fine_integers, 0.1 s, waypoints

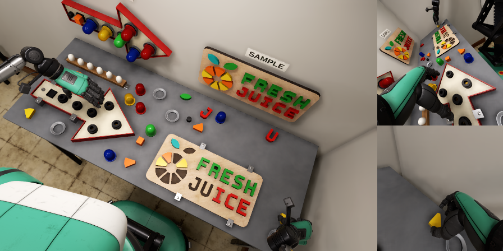R 392 -512 40, 33 10 -94, 30 -95 1, 36, tips 15 12 124, 15 81 125, 6 44 74, -10 40 66, -21 39 60. L 423 346 147, 1 -1 -100, -17 99 -1, 96, tips 15 12 123, 21 -106 124, 4 -106 125, -13 -107 122, -28 -104 102. Base. Camera 158 -150 960, 39 12 -91, 43 -90 7
39170,-51235,4003,-30140,-4726,-5386,3593,1477,1166,12417,1516,8145,12507,649,4374,7403,-970,4027,6628,-2110,3887,5963,42326,34633,14659,-2692,31171,-154,9600,1510,1200,12309,2107,-10570,12422,400,-10624,12529,-1251,-10686,12156,-2813,-10441,10220,0,0,0

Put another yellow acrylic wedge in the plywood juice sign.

39088,-51071,2298,-30267,-4712,-5483,3559,1482,1148,12417,1519,8160,12509,650,4362,7335,-973,4032,6629,-2086,3880,5966,42392,34545,14740,-2791,31190,-41,9600,1510,1200,12309,2107,-10570,12422,400,-10624,12529,-1251,-10686,12156,-2813,-10441,10220,5,40,3
